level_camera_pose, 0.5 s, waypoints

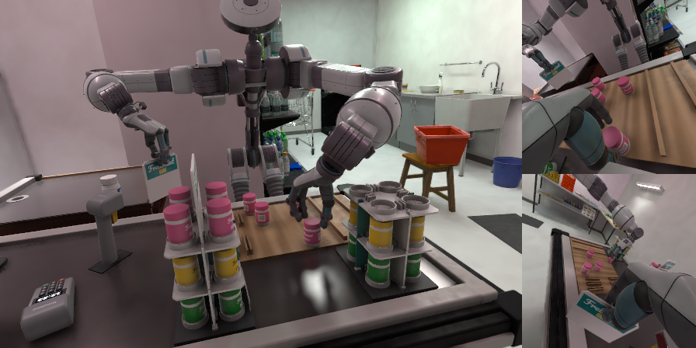R -361 245 972, 8 100 -3, 87 -8 -48, 0, tips 21 48 153, 30 67 155, 6 67 154. L 116 378 731, 0 100 1, 65 1 -76, 53, tips 21 -22 153, 30 -94 154, 6 -95 154. Camera 469, -2 31 95, 100 7 0
R410561493508600497587492452000t500500500i500500500m500500500 L529594433500600501565501424053t500500500i500500500m500500500

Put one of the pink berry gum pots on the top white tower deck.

Rt501515495i499491496m501494497 L529600433500600501565500424053t500501500
